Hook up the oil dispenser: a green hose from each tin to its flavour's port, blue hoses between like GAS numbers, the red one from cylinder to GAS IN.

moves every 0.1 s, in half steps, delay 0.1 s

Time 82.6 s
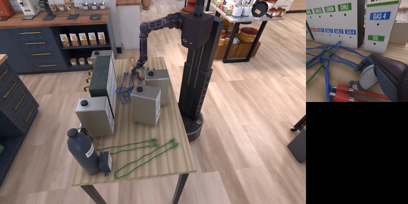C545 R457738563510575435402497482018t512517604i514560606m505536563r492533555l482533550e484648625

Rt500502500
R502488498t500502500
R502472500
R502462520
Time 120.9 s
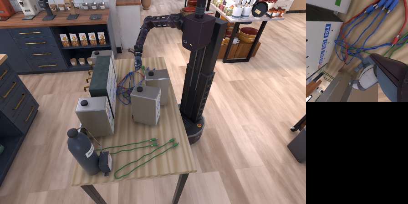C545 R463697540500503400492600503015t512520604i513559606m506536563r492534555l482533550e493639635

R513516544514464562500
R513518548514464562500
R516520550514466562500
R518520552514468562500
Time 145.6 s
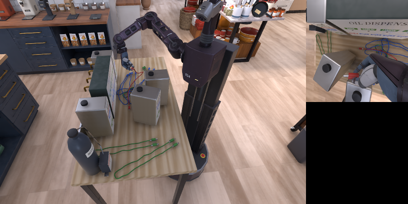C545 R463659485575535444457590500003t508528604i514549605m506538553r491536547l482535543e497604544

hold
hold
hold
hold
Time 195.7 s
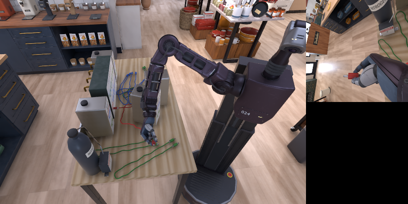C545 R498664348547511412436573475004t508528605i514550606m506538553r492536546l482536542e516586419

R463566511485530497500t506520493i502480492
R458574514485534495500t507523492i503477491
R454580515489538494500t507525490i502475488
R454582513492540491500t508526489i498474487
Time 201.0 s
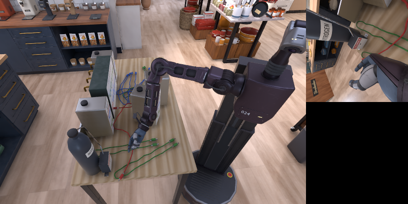C545 R471693355481500402448585510016t512520605i513559606m506537562r492534555l482533550e510619428

R502500500
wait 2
B507505500
B519513500
B528519501
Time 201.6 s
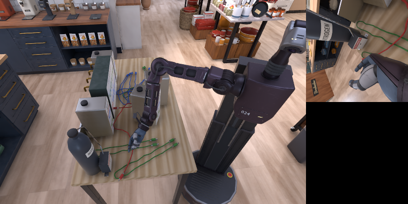C545 R471693355481500402448585510016t512520605i513559606m506537562r492534555l482533550e510619427

B528519501
B520513501
hold
hold
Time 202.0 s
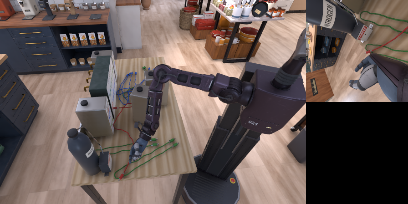C545 R474693339481501402448585511016t512520605i513559606m506537562r492534555l482533550e512619414

hold
hold
hold
hold
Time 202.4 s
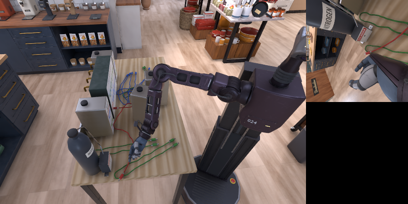C545 R473693342481500402448585510016t512520605i513559606m506537562r492534555l482533550e512619414

hold
hold
hold
hold
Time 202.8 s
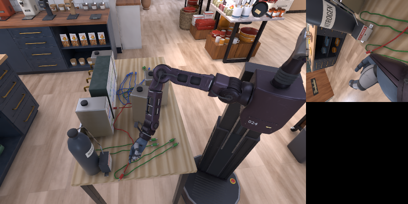C545 R473693341481500402448585510016t512520605i513559606m506537562r492534555l482533550e512619414

hold
R503500495
R508500488500496500500
R517502474498488502500
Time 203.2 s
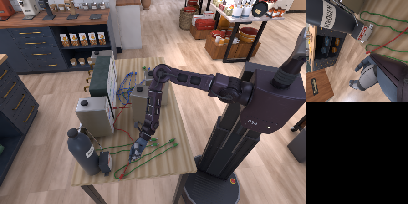C545 R473693340481500402448585510016t512520605i513559606m506537562r492534555l482533550e512619414

R528504456499478506500
R539508440498470509500
R549508425498464513500
R554506418497460519500
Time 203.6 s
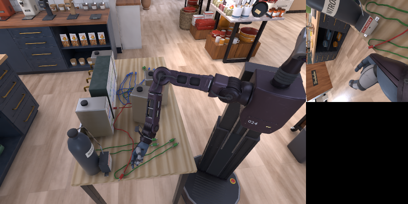C545 R479694333495499400444583502016t512520605i513559606m506537562r492534555l482533550e512624414

R554506418499458527500e506572491
R548508424501460535500e513582493
R538510434504464540500e519588494
R520512443509472545500e525588491
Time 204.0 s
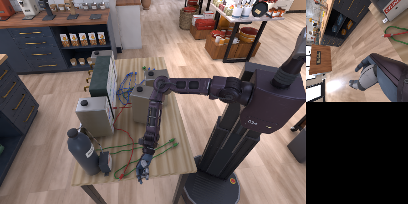C545 R489696316523500403433572484016t512520605i513559606m506537562r492534555l482533550e513639412

R498518458514484550500
R476526472517496556500
R456534492523506555500
R438544516528516550500e546580487
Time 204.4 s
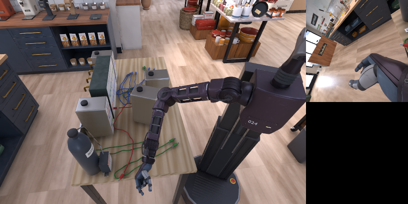C545 R490700307533518407415548478016t512520605i513559606m506537562r492534555l482533550e520657410

R426550537533526545500e548572487
R423556557536534538500
R425560577541540531500
R438562591541540525500
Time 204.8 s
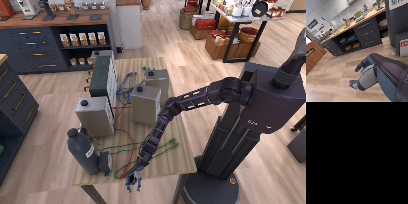C545 R474711314509545411402521500016t512520605i513559606m506537562r492534555l482533550e530672408

R449562597540540519500e555552487
R463558595535536512500e550544486
R477550584530530507500e542534488
R489540569525524505500
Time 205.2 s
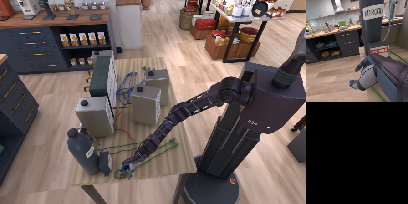C545 R462724334481567428405505530016t512520605i513559606m506537562r492534555l482533550e540683406

R495526548519516503500
R499512527511510502500
hold
hold
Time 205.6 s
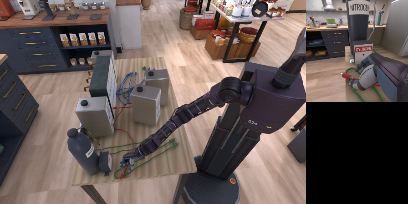C545 R460731346471575441409498542016t512520605i513559606m506537562r492534555l482533550e545686405

hold
hold
R494504489
R488508480
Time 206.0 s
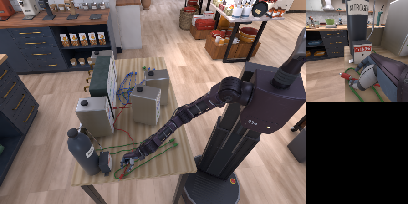C545 R460731346471575441409497542016t512520605i513559606m506537562r492534555l482533550e545686405

R480516471
R480522469
R484528479
R494528489
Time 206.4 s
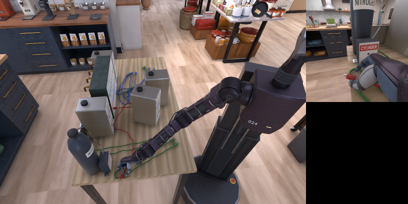C545 R456735340471575441409498542016t512520605i513559606m506537562r492534555l482533550e542686398

R499520496
R502512498
R502506500
hold
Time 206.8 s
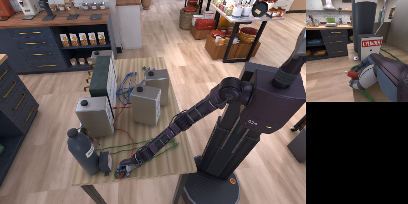C545 R455739339471575441409498542016t512520605i513559606m506537562r492534555l482533550e542687393

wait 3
R502498500
R502496500
hold
R502496502
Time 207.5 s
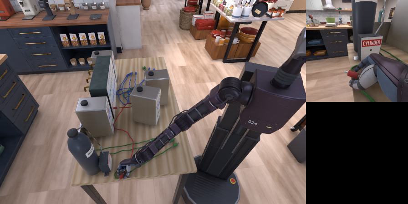C545 R455739339471575441409498542016t512520605i513559606m506537562r492534555l482533550e542687393

hold
Rt501506500i500494500
hold
R502498498i500494500
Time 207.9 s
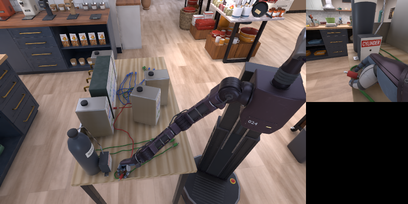C545 R455738340471575441409497542012t512522605i513556606m506537562r492534555l482533550e542687393

Rt500505500i500494500
Rt500505500i501494500
Rt499503500i500497500
Rt501511496i502488495m500500499r500500499l500500499
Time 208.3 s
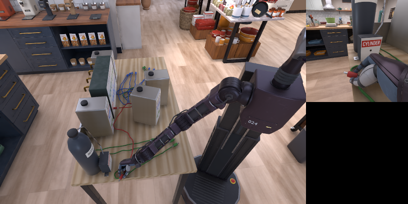C545 R455738339471575441409497542006t513526605i513552606m506537562r492534555l482533550e542687393

Rt502522490i504477489m500500497r500500497l500500498
Rt504530485i506470483
Ri506472485m500500497l501500498
R502494500t504530486m500500497r500500498l501501498
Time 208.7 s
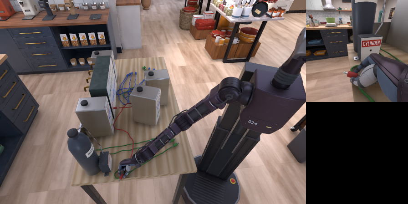C545 R455738339471575441409497542003t513527604i513549605m506537560r492534553l482533548e542687393

R502488500r500500498
R502476500m500500497r500500498l500500498
R502460500
R502450500m500500498r500500498l500500498
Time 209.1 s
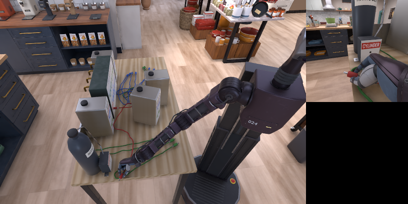C545 R455735339471575441409497542003t513527604i513549605m506537557r492534551l482534546e542686394

R502450500m500500498r500500498
R502462500
R502480500m500500498r500501498l500501498
hold
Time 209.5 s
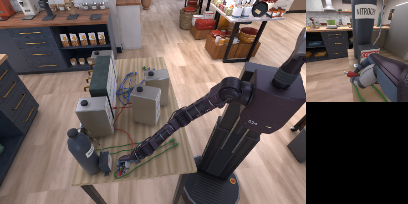C545 R455727340471575441409497542003t513527604i513549605m506537554r492534549l482534544e541685399

hold
hold
R502498500m500501499r499501499l500501500
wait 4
R502498500499504496500
R500500502497506493500
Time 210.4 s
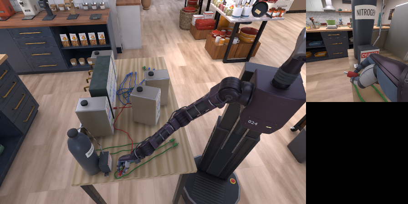C545 R455726340471575441409497542004t513527604i513549605m506538553r491535547l482536543e541685399

R501500504491510487500
R501500506488514480500
R502500508485518474500
R500500510482522469500e483488495
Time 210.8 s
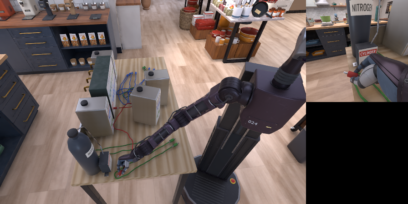C545 R455727340473575439413508548004t513527604i513549605m506538553r491535547l482536543e540685398

R498502513477526464500
R499500515470532461500
R501502516466536460500
R503504516464538462500
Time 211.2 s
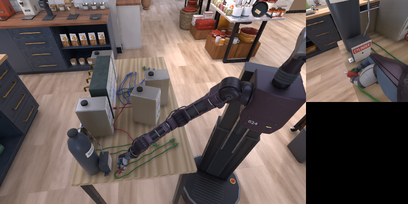C545 R455727343479570431428537559004t512527604i513549605m506538553r491535547l482536543e538683397

R501504516463540464500i506471484r500501500
R501506518463540468500
R502506522466540472500
R503506528473538477500
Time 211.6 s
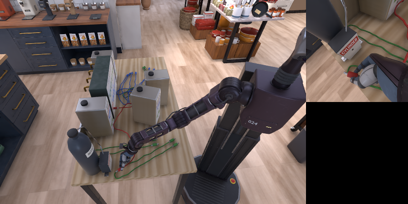C545 R455728346475556421459568561004t512527604i513549605m506538553r491536547l482536543e538684394

R502506530482534481500
R500504531491530483500
R493504530498524488500
R491504528502518491500
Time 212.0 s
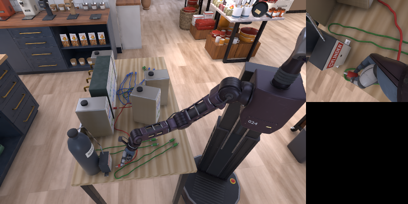C545 R454729352462548421484581557004t512527604i513549605m506538553r491536547l482536543e540685394

R488502525507512495500
R488500521511506496500
R488500512511502496500
R489498506510500498500
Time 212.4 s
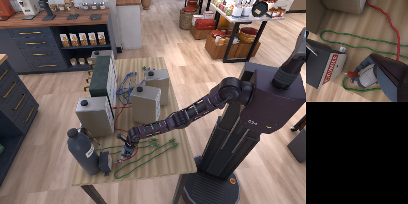C545 R452730357458553427494579561004t512527604i513549605m506538553r491536547l482536543e537683393

R490498502
R494498499
hold
hold
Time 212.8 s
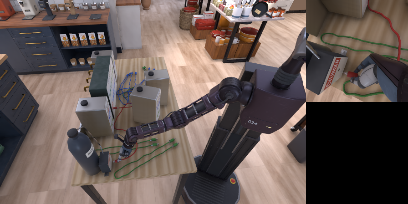C545 R449730358458557429494576564004t512527604i513549605m506538553r491536547l482536543e535681392

hold
R498498498500508502500
R493498495499514504500
R491498494499516506500
R493498495499516506500
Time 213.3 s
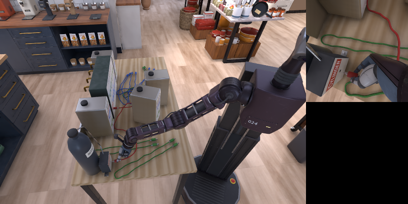C545 R448730358454556431496576564004t512527604i513549605m506538553r491536547l482536543e535681391

R497500496
hold
R502498500
hold
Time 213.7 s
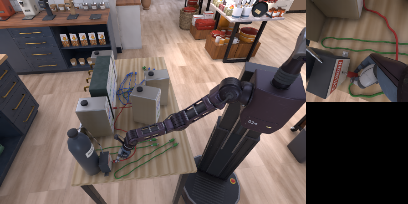C545 R447730357448554434499577564004t512527604i513549605m506538553r491536547l482536543e535682389

hold
R498498500
R496498499500502498500
R494498499
R491498498
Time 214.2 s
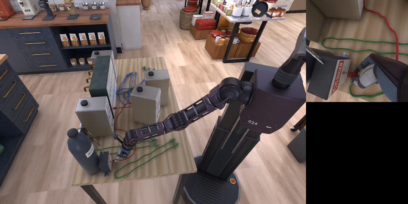C545 R446730357448555434500577564004t512527604i513549605m506538553r491536547l482536543e534681389

R491498498
R492498500
R489498498
R489498498
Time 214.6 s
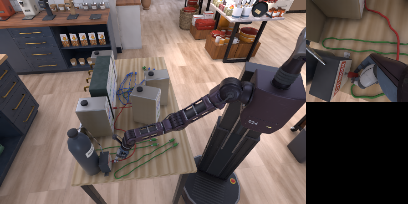C545 R444730357448555434500577564004t510528604i513549605m506538553r491536547l482536543e533679387

R491496496
R493496495
hold
hold
